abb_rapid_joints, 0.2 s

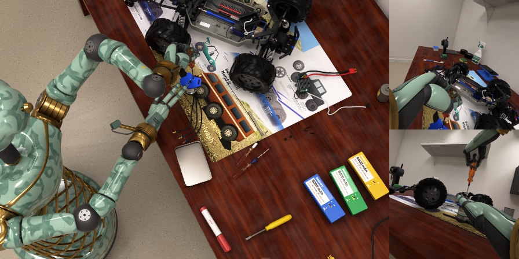R joints 87 -23 89 60 74 14 -132, 332 320 774, -21 69 -69, 58 65 48, 25, tips 46 87 63, 22 120 81, 4 129 85. L joints 148 41 52 81 -111 -116 167, 414 406 963, 64 53 -56, 71 -69 15, 0, tips 13 -35 103, 15 -42 104, 6 -39 51. Torso joints 420. Camera 682 -334 2443, -13 34 -93, 95 31 -2
T_ROB_R: MoveAbsJ [87.1,-22.7,89.3,59.9,73.8,14.4,-131.6], vmax, fine, tool0;
T_ROB_R: g_MoveTo 24.9;
T_ROB_R: Set_thumb [46.3,87.3,62.6];
T_ROB_R: Set_index [22.4,120.5,81.4];
T_ROB_R: Set_middle [3.6,129.1,85.0];
T_ROB_L: MoveAbsJ [148.4,41.3,51.8,81.1,-110.7,-116.4,167.3], vmax, fine, tool0;
T_ROB_L: g_MoveTo 0.0;
T_ROB_L: Set_thumb [13.2,-35.0,103.0];
T_ROB_L: Set_index [14.6,-41.8,103.6];
T_ROB_L: Set_middle [5.6,-38.6,51.4];
Set_torso [420.3];

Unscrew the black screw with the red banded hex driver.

T_ROB_R: MoveAbsJ [87.2,-23.0,89.2,59.5,74.9,14.4,-132.3], vmax, fine, tool0;
T_ROB_R: g_MoveTo 22.9;
T_ROB_R: Set_thumb [46.4,87.2,62.6];
T_ROB_R: Set_index [22.5,120.4,81.5];
T_ROB_R: Set_middle [1.6,125.1,89.9];
T_ROB_L: MoveAbsJ [146.9,35.3,46.2,73.8,-106.2,-116.5,171.7], vmax, fine, tool0;
T_ROB_L: Set_thumb [16.3,-63.1,87.0];
T_ROB_L: Set_index [19.4,-20.1,90.7];
T_ROB_L: Set_middle [5.5,-37.9,52.8];
